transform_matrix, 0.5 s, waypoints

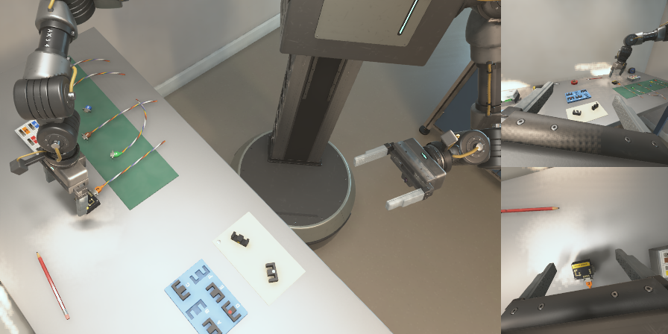R 463 -640 921, 22 -15 -96, -66 -75 -3, 110. L 469 16 1106, 41 -91 -7, -89 -39 -24, 110. Camera 880 -272 1855, -49 5 -87, -5 100 8
right matrix: 0.718 -0.660 0.221 0.463 -0.642 -0.751 -0.153 -0.640 0.267 -0.032 -0.963 0.921; gripper: 0.110
left matrix: -0.193 -0.890 0.412 0.469 -0.163 -0.385 -0.908 0.016 0.968 -0.242 -0.071 1.106; gripper: 0.110

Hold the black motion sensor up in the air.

right matrix: 0.726 -0.659 0.194 0.464 -0.637 -0.752 -0.172 -0.635 0.259 0.002 -0.966 0.915
left matrix: -0.194 -0.890 0.412 0.468 -0.163 -0.385 -0.909 0.016 0.967 -0.243 -0.070 1.107
